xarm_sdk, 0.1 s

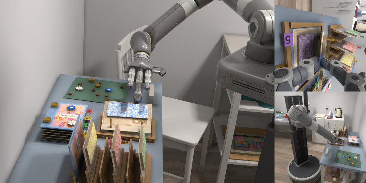R 421 231 93, -49 72 -50, -29 40 87, 0, tips 0 -11 175, 30 95 176, 0 7 177, -30 95 177. Base. Camera -428 1441 866, 51 -73 -45, -79 -60 7
arm.set_servo_cartesian([420.8, 230.7, 93.3, 119.8, 0.7, -145.3])
arm.set_gripper_position(0)
arm.move_thumb(0.0, -11.1, 174.7)
arm.move_index(30.3, 94.8, 176.1)
arm.move_middle(0.0, 7.3, 177.2)
arm.move_ring(-30.3, 94.9, 176.5)
base.move(0.0, 0.0, 0.0)

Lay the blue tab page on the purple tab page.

arm.set_servo_cartesian([421.2, 229.0, 85.7, 123.5, 0.6, -145.2])
arm.move_thumb(0.0, -4.1, 171.7)
arm.move_index(30.3, 94.8, 176.0)
arm.move_middle(0.0, -3.7, 172.2)
arm.move_ring(-30.3, 94.8, 176.6)
base.move(0.2, 0.0, 0.0)
